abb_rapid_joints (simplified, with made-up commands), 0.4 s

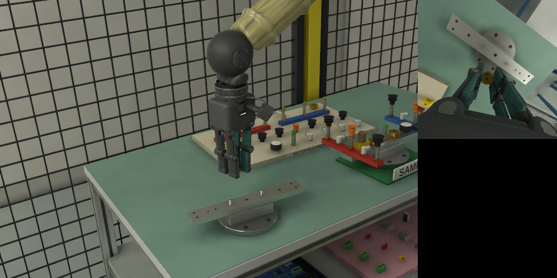R joints 115 -1 51 81 -55 -60 -103, 772 180 113, 1 0 -100, 23 97 0, 21. Torso joints 643. Base. Camera 298 936 570, 53 -75 -41, -83 -55 -7
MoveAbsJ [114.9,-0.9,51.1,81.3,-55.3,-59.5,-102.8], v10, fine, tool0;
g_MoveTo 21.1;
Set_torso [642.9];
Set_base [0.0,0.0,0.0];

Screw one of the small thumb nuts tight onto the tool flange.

MoveAbsJ [110.5,-3.0,55.6,79.2,-60.5,-61.8,-127.4], v150, fine, tool0;
g_MoveTo 0.0;
